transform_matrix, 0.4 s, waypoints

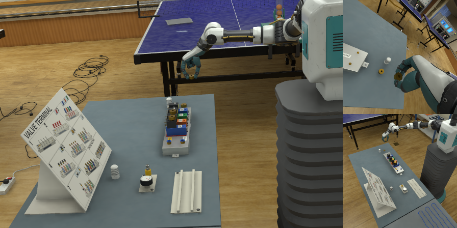R 454 -619 138, 1 0 -100, 97 -24 1, 18, tips 15 31 124, 24 64 125, 6 63 125, -10 41 57, -22 41 52. Base. Camera 370 1517 795, 8 -93 -36, -99 -6 -9
matrix: 0.241 0.971 0.006 0.454 0.971 -0.241 -0.005 -0.619 -0.003 0.007 -1.000 0.138; gripper: 0.018; thumb: 0.015 0.031 0.124; index: 0.024 0.064 0.125; middle: 0.006 0.063 0.125; ring: -0.010 0.041 0.057; little: -0.022 0.041 0.052
base: 0.000 0.000 0.000

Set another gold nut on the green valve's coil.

matrix: -0.338 0.941 0.002 0.481 0.941 0.338 0.003 -0.504 0.003 0.003 -1.000 0.144; gripper: 0.003; thumb: 0.017 0.050 0.117; index: 0.023 0.054 0.122; middle: 0.006 0.054 0.121; ring: -0.010 0.042 0.056; little: -0.021 0.041 0.052
base: 0.000 0.000 -0.001
